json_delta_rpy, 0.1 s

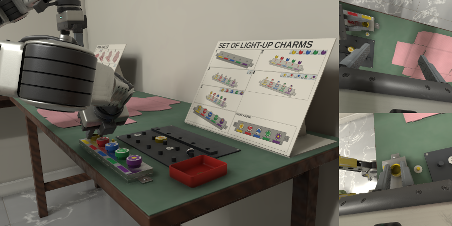R 399 -77 818, -1 77 -64, 100 0 -1, 22. L 403 61 1021, 0 0 -100, 0 100 0, 110. Base. Camera 123 -877 1051, 53 82 -22, 84 -55 -3

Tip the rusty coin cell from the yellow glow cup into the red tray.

{"right": {"position": {"x": 0.0, "y": 0.0, "z": -1.1}, "grip": 0.00}}
